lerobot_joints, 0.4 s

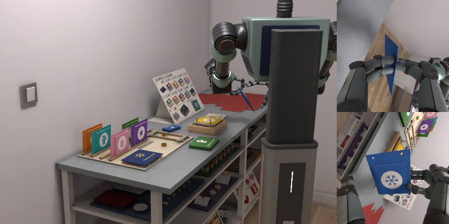R joints 34 -1 64 54 -94 -96, 596 -44 189, 1 81 -59, -22 58 79, 126, tips 0 -85 139, 12 84 141, -12 84 141. L joints 36 -5 66 42 -84 97, 649 22 205, 21 -73 -65, -6 -67 74, 0, tips 0 10 131, 12 -5 130, -12 -5 130. Torso joints 816. Base. Camera -1722 597 741, 96 -7 -26, -7 -100 0
{"right_j1.pos": 33.6, "right_j2.pos": -0.5, "right_j3.pos": 64.3, "right_j4.pos": 53.8, "right_j5.pos": -93.6, "right_j6.pos": -96.1, "right_grip.pos": 100, "right_thumb_x.pos": 0.0, "right_thumb_y.pos": -85.5, "right_thumb_z.pos": 139.3, "right_index_x.pos": 11.5, "right_index_y.pos": 83.9, "right_index_z.pos": 140.6, "right_middle_x.pos": -11.5, "right_middle_y.pos": 84.0, "right_middle_z.pos": 140.5, "left_j1.pos": 36.0, "left_j2.pos": -5.4, "left_j3.pos": 65.8, "left_j4.pos": 42.0, "left_j5.pos": -84.3, "left_j6.pos": 96.9, "left_grip.pos": 0, "left_thumb_x.pos": 0.0, "left_thumb_y.pos": 10.0, "left_thumb_z.pos": 130.6, "left_index_x.pos": 11.5, "left_index_y.pos": -5.4, "left_index_z.pos": 130.2, "left_middle_x.pos": -11.5, "left_middle_y.pos": -5.4, "left_middle_z.pos": 130.2, "t1.pos": 815.7, "forward.pos": 0.0, "left.pos": 0.0, "turn_left.pos": 0.0}

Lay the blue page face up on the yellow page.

{"right_j1.pos": 34.2, "right_j2.pos": -1.1, "right_j3.pos": 61.3, "right_j4.pos": 54.1, "right_j5.pos": -92.2, "right_j6.pos": -99.0, "right_grip.pos": 100, "right_thumb_x.pos": 0.0, "right_thumb_y.pos": -80.0, "right_thumb_z.pos": 142.8, "right_index_x.pos": 11.5, "right_index_y.pos": 79.4, "right_index_z.pos": 143.1, "right_middle_x.pos": -11.5, "right_middle_y.pos": 79.5, "right_middle_z.pos": 143.0, "left_j1.pos": 36.0, "left_j2.pos": -5.3, "left_j3.pos": 65.7, "left_j4.pos": 42.1, "left_j5.pos": -84.2, "left_j6.pos": 96.9, "left_grip.pos": 0, "left_thumb_x.pos": 0.0, "left_thumb_y.pos": 1.9, "left_thumb_z.pos": 123.8, "left_index_x.pos": 11.5, "left_index_y.pos": -1.8, "left_index_z.pos": 128.5, "left_middle_x.pos": -11.5, "left_middle_y.pos": -1.8, "left_middle_z.pos": 128.6, "t1.pos": 815.7, "forward.pos": 0.0, "left.pos": -0.3, "turn_left.pos": 0.0}
